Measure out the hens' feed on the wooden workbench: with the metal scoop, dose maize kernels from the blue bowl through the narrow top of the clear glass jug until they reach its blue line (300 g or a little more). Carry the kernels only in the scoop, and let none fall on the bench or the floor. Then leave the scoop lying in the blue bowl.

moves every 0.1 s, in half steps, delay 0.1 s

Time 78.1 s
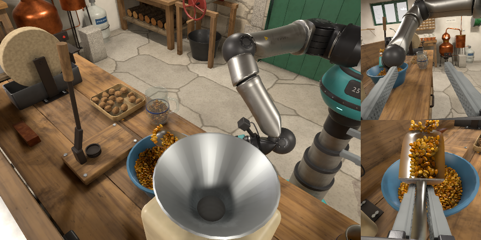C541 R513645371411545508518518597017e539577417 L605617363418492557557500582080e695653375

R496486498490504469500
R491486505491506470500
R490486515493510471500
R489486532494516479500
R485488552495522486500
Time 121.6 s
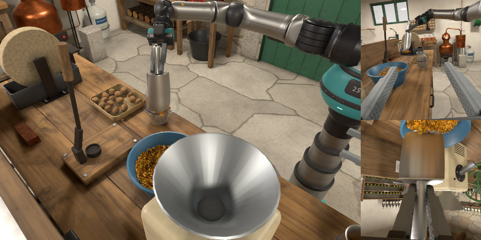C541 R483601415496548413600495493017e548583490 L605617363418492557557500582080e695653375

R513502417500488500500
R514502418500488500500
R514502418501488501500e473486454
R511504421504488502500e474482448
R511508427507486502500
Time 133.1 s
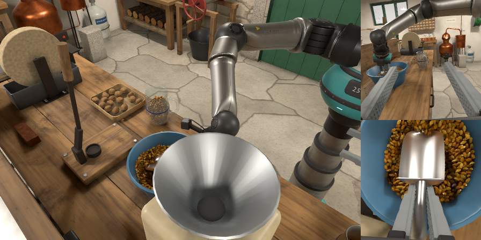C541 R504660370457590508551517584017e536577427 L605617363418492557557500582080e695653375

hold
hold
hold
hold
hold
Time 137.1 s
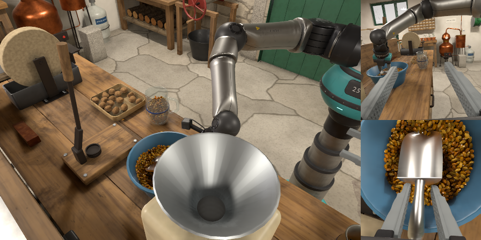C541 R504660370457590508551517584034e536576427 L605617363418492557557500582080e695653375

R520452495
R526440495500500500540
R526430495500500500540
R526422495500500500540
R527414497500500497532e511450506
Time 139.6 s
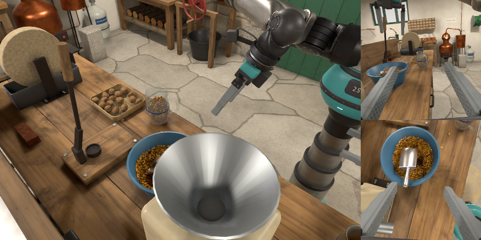C541 R529603380457590508551517584080e541550443 L605617363418492557557500582080e695653375

hold
hold
hold
hold
hold
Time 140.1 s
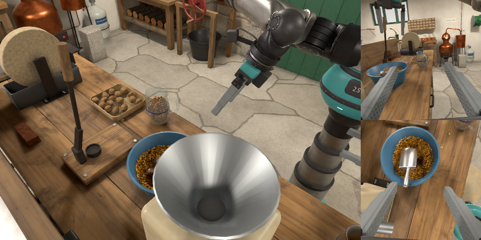C541 R529603380457590508551517584080e541550443 L605617363418492557557500582080e695653375

hold
hold
hold
hold
hold
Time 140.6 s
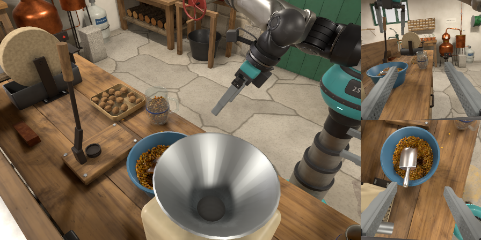C541 R529603380457590508551517584080e541550443 L605617363418492557557500582080e695653375

hold
hold
hold
hold
hold
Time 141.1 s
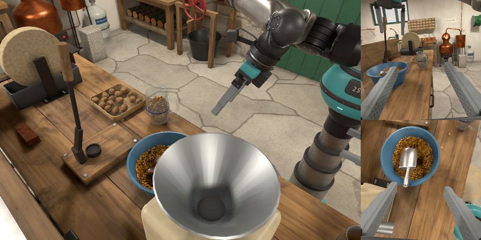C541 R529603380457590508551517584080e541550443 L605617363418492557557500582080e695653375

done
